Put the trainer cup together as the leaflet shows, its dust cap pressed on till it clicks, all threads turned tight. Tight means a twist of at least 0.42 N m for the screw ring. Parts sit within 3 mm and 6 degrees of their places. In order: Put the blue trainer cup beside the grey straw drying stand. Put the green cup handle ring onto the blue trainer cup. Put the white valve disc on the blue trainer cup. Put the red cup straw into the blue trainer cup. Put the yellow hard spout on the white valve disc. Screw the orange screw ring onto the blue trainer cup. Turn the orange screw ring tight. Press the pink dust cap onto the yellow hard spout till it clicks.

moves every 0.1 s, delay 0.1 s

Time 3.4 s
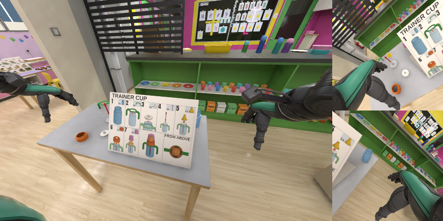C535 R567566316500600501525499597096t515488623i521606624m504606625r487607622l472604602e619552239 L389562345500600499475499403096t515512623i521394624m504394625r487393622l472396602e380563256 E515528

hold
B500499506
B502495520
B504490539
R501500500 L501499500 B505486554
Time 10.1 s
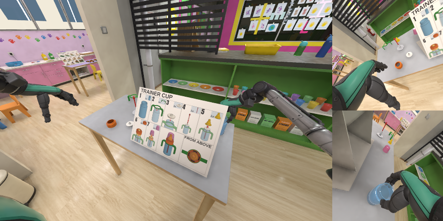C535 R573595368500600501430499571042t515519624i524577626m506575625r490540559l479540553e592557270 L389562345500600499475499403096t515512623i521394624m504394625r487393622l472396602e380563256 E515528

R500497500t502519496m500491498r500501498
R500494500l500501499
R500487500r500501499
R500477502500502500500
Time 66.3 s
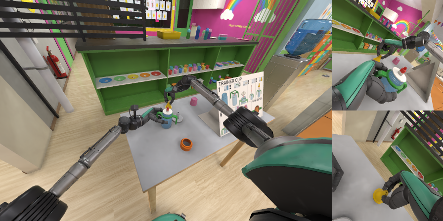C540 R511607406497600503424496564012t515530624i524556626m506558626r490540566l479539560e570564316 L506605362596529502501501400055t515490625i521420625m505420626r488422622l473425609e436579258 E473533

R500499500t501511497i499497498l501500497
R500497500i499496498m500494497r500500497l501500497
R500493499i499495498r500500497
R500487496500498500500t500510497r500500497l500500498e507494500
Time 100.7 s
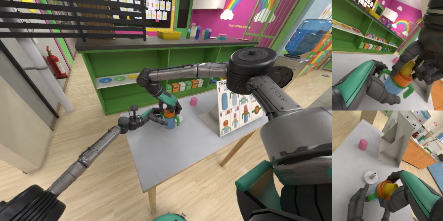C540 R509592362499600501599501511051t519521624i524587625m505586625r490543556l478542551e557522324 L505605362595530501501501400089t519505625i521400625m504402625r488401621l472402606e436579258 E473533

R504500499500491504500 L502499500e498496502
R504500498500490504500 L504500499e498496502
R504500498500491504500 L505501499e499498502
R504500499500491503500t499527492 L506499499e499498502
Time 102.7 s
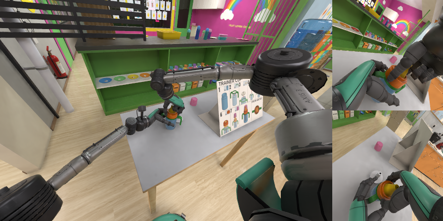C540 R512593360488599499591511541051t515520624i524586625m506587625r490543556l478542551e571521321 L514604361596529502502500400088t516505625i521402625m504402625r488401621l472401605e435574261 E473533

L500500500500499500500t499496499i500507500m500506500r500507500l500505502
Lt499490499i500512500m500512500r500512500l500510504
Li500512500m500512500r500512500
L500500500500501500500t500490500i500512500m500512500r500512500l500508502
Lt500488500i500512500m500512500r500512500l500510501
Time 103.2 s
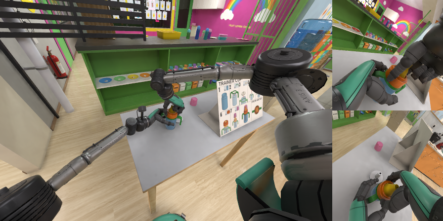C540 R512593360488599499591511541051t515520624i524586625m506587625r490543556l478542551e571521321 L514605361596529503503500400069t515497624i521413625m504412625r488411621l472409609e434574261 E473533

Lt500488500i500512500m500512500r500512500l500512500
Lt500501500i500512500m500512500r500512500l500511500
Lt501495500i500502500m500501500r499500500l500505499
Lt501480499i500506499m500502499r500501500
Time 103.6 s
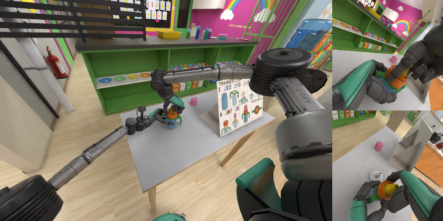C540 R512593360488599499591512541051t515520624i524586625m506587625r490543556l478542551e571521321 L514605361596529502502500400054t515493624i521423626m504423626r488423622l472423609e435574261 E473533

Lt502466495i499509498m500503498r500502499
Lt501466494i499513497m500506498
Lt501466493i499517496m501510497l500501500
R500500500500499500500 Lt501468493i500518496m501511497l500503500
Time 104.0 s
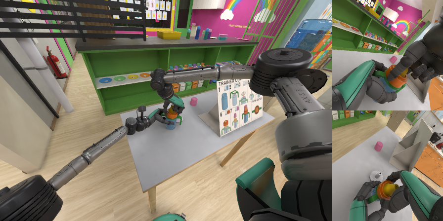C540 R512593361488599499591512541051t515520624i525586625m506587625r490543556l478542551e571521321 L514605361596529502502500400052t515490625i521423625m504421625r487422622l472424609e435574261 E473533

R500500500500498500500t502521495i498489499m500488498
R500500500500499500500t501507499i499496500m500496500 Lm500510498
R500500499500501500500t500499500i500501500m500501500
L500500500
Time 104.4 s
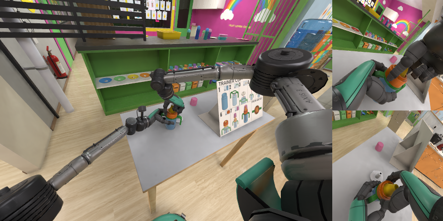C540 R512593360488599499590511542053t516519624i524586625m506587625r490543556l478542551e571521321 L514605361596529502502500400052t516490624i521423625m504422625r487422622l472427609e435574261 E473533

Rt499499500i500502500m500502500 L500501500
Rt500498500i500502500m500502500 L500502500
R501500500500499499500t499493500i500506500m500506500r500499502l500499501
R501499501501497497500t500484500i499510500m500509500r500497503l500500503
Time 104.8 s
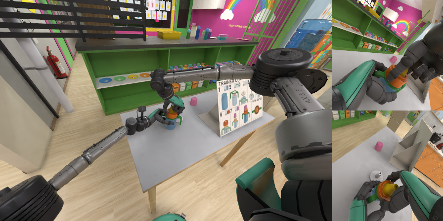C540 R512593360488599499590511541058t515516624i525589625m506589625r490543556l478542551e571521321 L514605361596529502502500400052t516490624i522424625m504422625r487422622l472427609e435575261 E473533

R501497501501495495500t500487500i499507500m500506500r500498506l500499504
R501497501501491493500i499501500m500501500r500499504l501498506 Lt499467494i499516497
R502497501501486493500i500497500m500497500r500500503
R502498502502476495500i500496500m500496500r500500502l500499502
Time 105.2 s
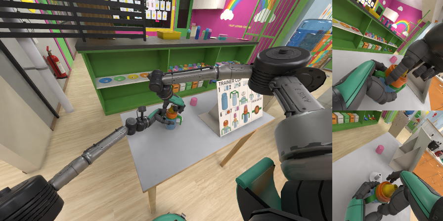C540 R513592361496600499587504550078t515503624i524596625m506596625r490540561l478540556e570520321 L514605361596529502502500400052t516490624i521424625m504422625r487422621l472427609e435575261 E473533

R502499502501468498500t500504500i500498500m500498500r500500505l500499503e522495493
R502500502501465499500t500510500i500494500m500494500r500500504
R501499501500469500500t500513500i500489500m500489500
R501500501500480500500t500512500i500488500m500488500
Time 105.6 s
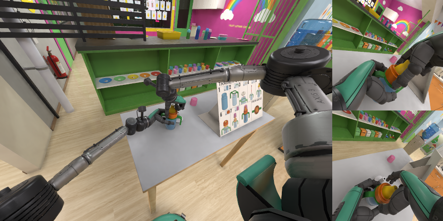C540 R514592361500600500555500584063t516510624i524588625m506588625r490540566l478539560e579519318 L514605361596529502502500400052t515490624i521423625m504422625r487422621l472427609e435575261 E473533

R501500501500491500500t499499500i500488500m500488500
Rt499497500i500488500m501488500
Rt499506500i500499500m500499500l501500499
R500500500t501522497i499497499m500498498r500500498l501501498
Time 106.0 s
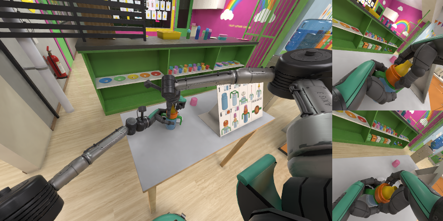C540 R514592362500600500547500588054t516508624i524577626m506577626r490540566l478539560e581520317 L514605361596529502502500400052t515490624i521424625m504422625r487422621l472427609e435575261 E473533

Rt502534494i499493499m500494497r500500497l501500497
Rt502533493i498488498m500489497
Rt502532493i498484498m500485497r500500497l501500497
Ri498483497r500500497
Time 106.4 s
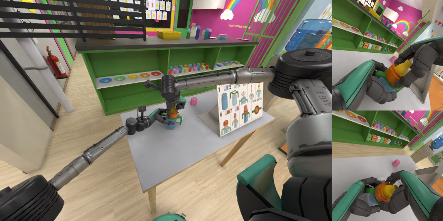C540 R514592361500600500547500588051t516514624i524581625m506580625r490540563l479539557e581520317 L514605361596529502502500400052t515490624i521423625m504422625r487422621l472427609e435575261 E473533

Rl501500498
Rr500500497l500500498
Lt498467494i499517497r501504499
Ri499485498r500501497l500500498
hold
Rl500501498
R500500501500503500500t503533492r499501498
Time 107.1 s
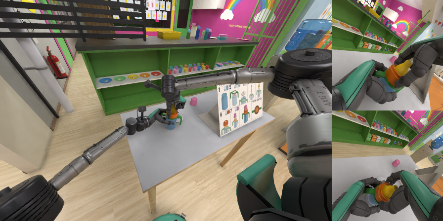C540 R514592361500600500548501588051t516513624i524579625m506579625r491540558l479539553e581520317 L514605361596529502502500400052t515490625i521423626m504422625r488422621l472427609e435575261 E473533

R500500500500510500500
R500500500500516500500
R500500500500521500500r500502499l500501499e483497507
R501500500500522500500 Lr500504500l501502500
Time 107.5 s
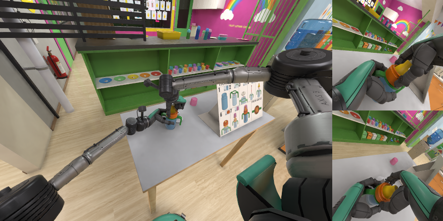C540 R514592361499600500557501582051t513513624i525579625m507579625r490541557l479540552e578520318 L514605361596529502502500400052t514490625i521423626m504422625r488421621l472427609e435574261 E473533

R501500500500522500500t509532493m498484496
R501500499500518500500t511532493l500501500
R502501499500513499500t513533493 Lt502470494i499517496l500503500
R502501499500509499500
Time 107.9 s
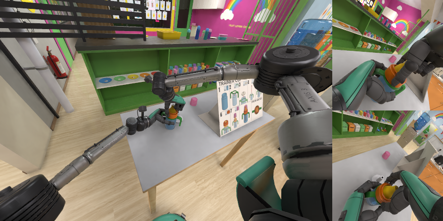C540 R514592361499600500577501564050t509513624i526578625m507580625r490543556l478541551e572519320 L515605361596529501501500400050t512488624i521424626m504422626r488421622l472426609e436574261 E473533

R500500500500500500500t515533493i496486498 L500500500500500500500
hold
Rt515533492
R501499500500501500500 Lt504470494
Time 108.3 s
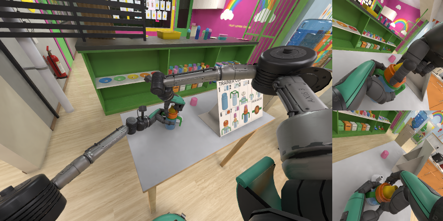C540 R514592361499600500578501563051t512513624i525579626m506579625r490543556l478542551e572520321 L515605361596529499499500400050t512488624i521424626m504422626r488421622l472425609e436574261 E473533

hold
Rt512528495i497487498m499487497
R501500500500501500500t505512499i499495499m500495499
R501500500500500500500t499500500i500501500m500501500
